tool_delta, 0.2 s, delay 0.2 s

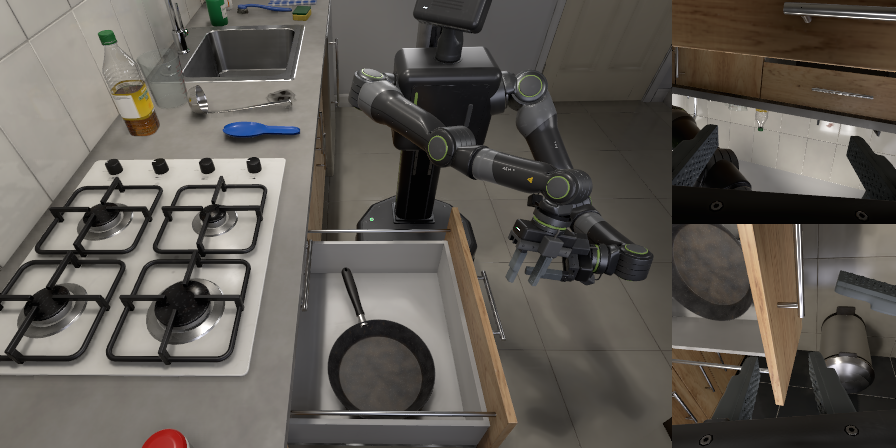R 373 704 529, -24 92 -32, 97 24 -3, 42. L 439 747 639, -96 10 28, -28 3 -96, 110. Camera 1550, -2 71 70, 100 3 0

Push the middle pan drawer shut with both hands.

R512509533 L536501504
